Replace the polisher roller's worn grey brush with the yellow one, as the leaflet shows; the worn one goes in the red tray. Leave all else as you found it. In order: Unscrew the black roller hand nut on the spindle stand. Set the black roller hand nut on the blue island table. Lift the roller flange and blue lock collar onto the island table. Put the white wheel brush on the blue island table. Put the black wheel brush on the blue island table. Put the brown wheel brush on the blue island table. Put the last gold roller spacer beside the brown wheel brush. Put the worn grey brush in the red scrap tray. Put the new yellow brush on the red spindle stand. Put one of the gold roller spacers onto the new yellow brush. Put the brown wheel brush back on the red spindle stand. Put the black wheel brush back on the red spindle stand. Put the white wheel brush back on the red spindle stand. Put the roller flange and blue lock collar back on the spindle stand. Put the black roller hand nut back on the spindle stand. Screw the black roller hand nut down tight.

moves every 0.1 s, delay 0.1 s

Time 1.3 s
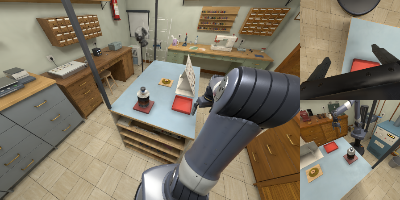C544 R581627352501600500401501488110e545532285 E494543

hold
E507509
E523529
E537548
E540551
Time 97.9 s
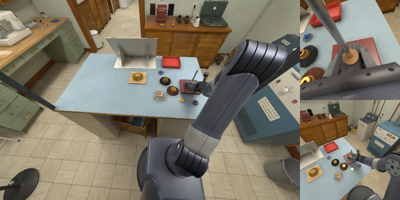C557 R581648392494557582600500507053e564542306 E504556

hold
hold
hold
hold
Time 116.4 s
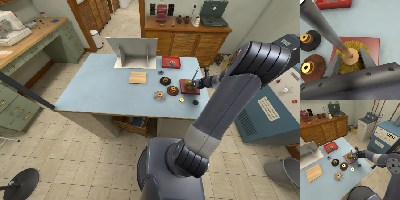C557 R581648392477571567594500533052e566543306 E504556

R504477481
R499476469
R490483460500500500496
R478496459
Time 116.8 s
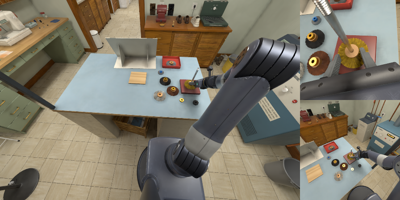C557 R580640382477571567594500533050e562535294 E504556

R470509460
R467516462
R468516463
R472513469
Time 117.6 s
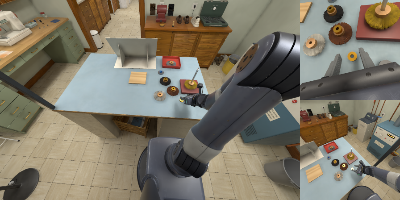C557 R560648356477571567595499533048e555530287 E504556

hold
hold
hold
R500501500
hold
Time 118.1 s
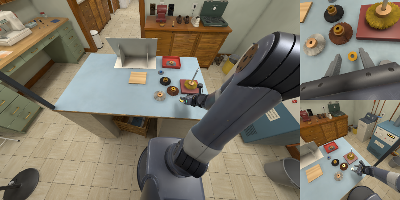C557 R560648356477571567594500533048e555530287 E504556

hold
hold
R499507502500500500495
R499516504
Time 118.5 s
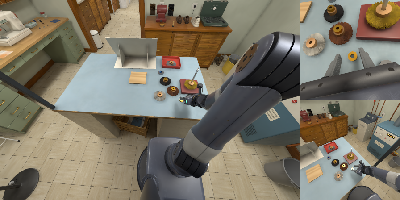C557 R560649356477571567594500533046e556531289 E504556

R499520505
R499520505
R498518504
R499514503
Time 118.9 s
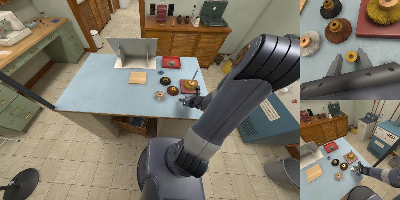C557 R559658359477571567594500533043e561536299 E504556

R499508502
hold
hold
R500499499500500500479
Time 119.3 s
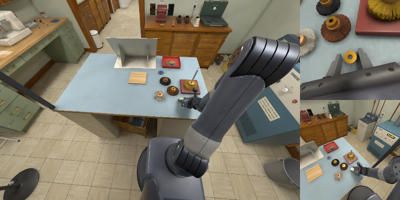C557 R559661360477571567594500533043e562538301 E504556

hold
hold
hold
hold
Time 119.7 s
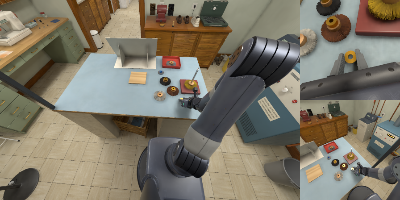C557 R559660360477571567594500533029e561538301 E504556

hold
hold
R500500500500500500490
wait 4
R501487500
R502473502
R504462506
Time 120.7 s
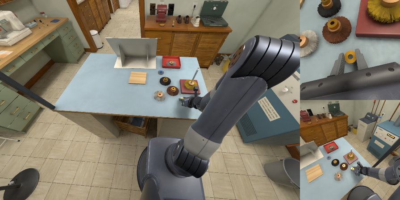C557 R559657360477571567594500533029e560536299 E504556

R508457512500500501500
R512457518
R515460523
R517462526
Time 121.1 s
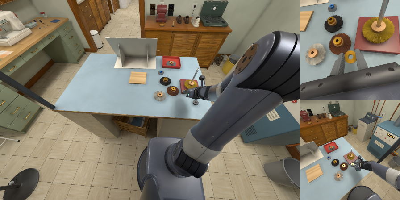C557 R564637367476571566594500533029e552528284 E504556

R518462526
R517462526
R517462526501500500500
R517462526
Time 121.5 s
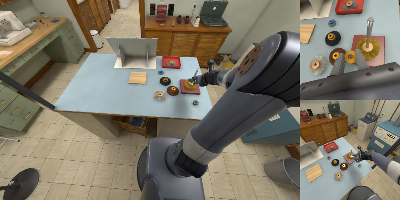C557 R570622377476571566594500533029e551528282 E504556

R517463525
R517465526
R517470526
R512490517
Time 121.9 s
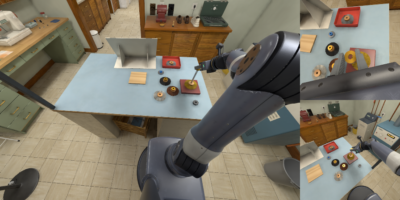C557 R578606389477571566594500533029e553529284 E504556

R505509507
R501510502
hold
R500500499
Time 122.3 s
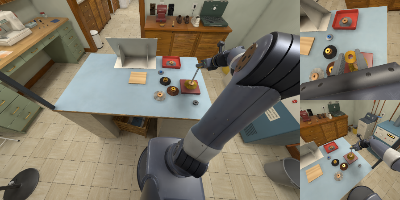C557 R580608392477571567594500533029e555530288 E504556

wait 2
R500501499
R500503499
R500504499
R500504499
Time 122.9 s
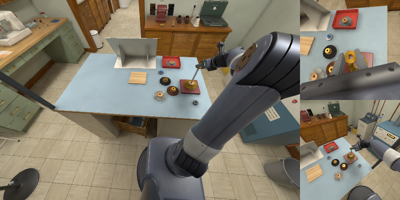C557 R580609392477571567594500533029e556531288 E504556

R500504499
R500504499
hold
hold
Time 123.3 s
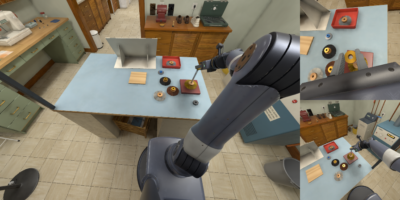C557 R580611392477571567594500533029e556531289 E504556

hold
hold
R500513499
R500528499
R500538500
